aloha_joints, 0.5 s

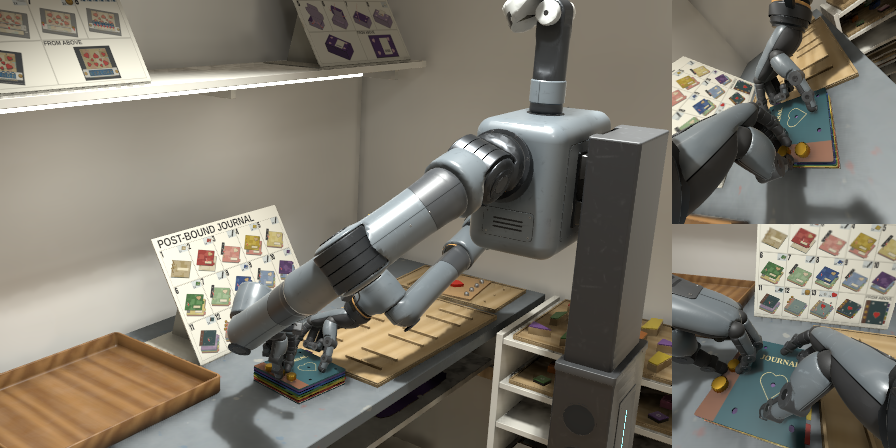R joints 37 12 -88 82 -10 -60 133, 449 181 46, 9 51 -85, 97 -24 -4, 55, tips 20 -2 124, 28 95 125, 6 44 74, -13 41 65. L joints 19 68 -56 82 -56 40 89, 458 266 47, 1 -5 -100, -33 94 -5, 12, tips 16 -35 122, 25 -61 122, 6 -65 122, -13 -40 62. Torso joints 778. Base. Camera -515 1481 806, 55 -79 -27, -82 -58 3
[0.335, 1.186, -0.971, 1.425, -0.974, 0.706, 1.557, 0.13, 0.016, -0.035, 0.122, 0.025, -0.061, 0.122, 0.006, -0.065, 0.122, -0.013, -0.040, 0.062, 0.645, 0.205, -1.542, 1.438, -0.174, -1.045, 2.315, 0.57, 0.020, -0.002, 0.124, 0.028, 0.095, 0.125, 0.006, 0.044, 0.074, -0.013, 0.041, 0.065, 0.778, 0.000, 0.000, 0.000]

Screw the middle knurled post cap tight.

[0.526, 1.033, -1.057, 1.147, -1.027, 1.134, 1.160, 0.00, 0.022, -0.065, 0.107, 0.024, -0.048, 0.119, 0.006, -0.050, 0.117, -0.013, -0.041, 0.058, 0.645, 0.194, -1.548, 1.411, -0.172, -1.036, 2.315, 0.55, 0.016, -0.001, 0.124, 0.027, 0.093, 0.125, 0.006, 0.044, 0.074, -0.013, 0.041, 0.066, 0.776, 0.000, 0.000, 0.000]
